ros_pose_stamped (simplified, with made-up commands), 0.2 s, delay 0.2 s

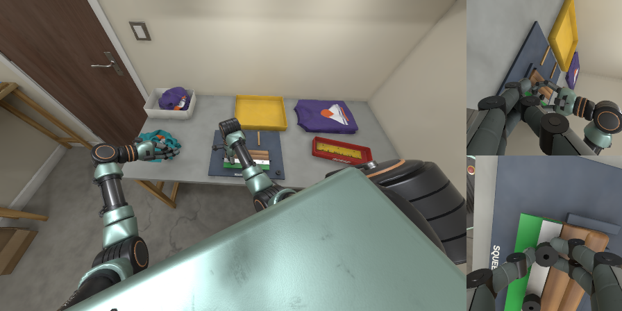R 500 -193 859, 0 0 -100, 98 -21 0, 14, tips 0 -16 144, 12 15 145, -12 15 145. L 572 37 1008, 18 -85 -50, 10 -49 87, 0, tips 0 -28 139, 12 -24 156, -12 -19 153. Base. Camera 116 -28 1554, 48 -23 -85, -42 -91 0
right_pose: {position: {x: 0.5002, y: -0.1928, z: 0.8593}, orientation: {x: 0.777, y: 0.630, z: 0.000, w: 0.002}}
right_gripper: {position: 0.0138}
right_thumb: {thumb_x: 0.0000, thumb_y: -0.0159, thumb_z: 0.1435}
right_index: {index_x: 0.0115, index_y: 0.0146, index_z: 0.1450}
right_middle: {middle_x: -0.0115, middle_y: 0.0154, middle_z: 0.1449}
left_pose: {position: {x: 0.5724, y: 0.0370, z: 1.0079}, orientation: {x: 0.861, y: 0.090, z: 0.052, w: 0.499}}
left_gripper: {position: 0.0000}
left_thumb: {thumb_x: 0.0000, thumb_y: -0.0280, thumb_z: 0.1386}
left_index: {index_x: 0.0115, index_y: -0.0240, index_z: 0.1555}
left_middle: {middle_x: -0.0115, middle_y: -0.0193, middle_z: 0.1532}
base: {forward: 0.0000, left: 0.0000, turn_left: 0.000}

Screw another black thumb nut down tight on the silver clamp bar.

right_pose: {position: {x: 0.5017, y: -0.1919, z: 0.8572}, orientation: {x: 0.976, y: 0.217, z: 0.000, w: 0.003}}
right_gripper: {position: 0.0000}
right_thumb: {thumb_x: 0.0000, thumb_y: 0.0163, thumb_z: 0.1245}
right_index: {index_x: 0.0115, index_y: -0.0112, index_z: 0.1323}
right_middle: {middle_x: -0.0115, middle_y: -0.0122, middle_z: 0.1303}
left_pose: {position: {x: 0.5726, y: 0.0366, z: 1.0078}, orientation: {x: 0.861, y: 0.090, z: 0.052, w: 0.498}}
left_thumb: {thumb_x: 0.0000, thumb_y: -0.0342, thumb_z: 0.1335}
left_index: {index_x: 0.0115, index_y: -0.0175, index_z: 0.1549}
left_middle: {middle_x: -0.0115, middle_y: -0.0146, middle_z: 0.1523}
base: {forward: 0.0000, left: -0.0002, turn_left: 0.000}
